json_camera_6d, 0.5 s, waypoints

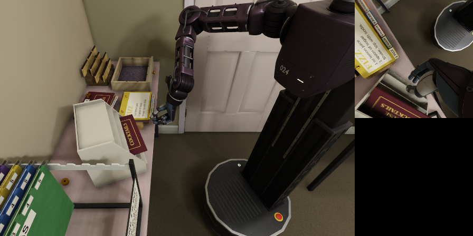R -96 4 851, -87 48 10, 40 56 73, 12, tips 13 27 104, 20 51 105, 5 52 105, -8 34 56, -18 33 50. Base. Camera 1466, 3 -71 -70
{"arm": {"position": [-0.096, 0.004, 0.851], "rotation": [-0.294, -0.674, 0.677, 0.398, 0.558, 0.728], "gripper": 0.012, "thumb": [0.013, 0.027, 0.104], "index": [0.020, 0.051, 0.105], "middle": [0.005, 0.052, 0.105], "ring": [-0.008, 0.034, 0.056], "little": [-0.018, 0.033, 0.050]}, "base": [0.000, 0.000, 0.000]}

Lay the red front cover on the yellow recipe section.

{"arm": {"position": [-0.119, 0.037, 0.819], "rotation": [-0.409, -0.652, 0.639, 0.331, 0.546, 0.769], "gripper": 0.012, "thumb": [0.013, 0.027, 0.104], "index": [0.020, 0.051, 0.105], "middle": [0.005, 0.051, 0.105], "ring": [-0.008, 0.034, 0.055], "little": [-0.018, 0.033, 0.050]}, "base": [0.000, 0.000, 0.000]}
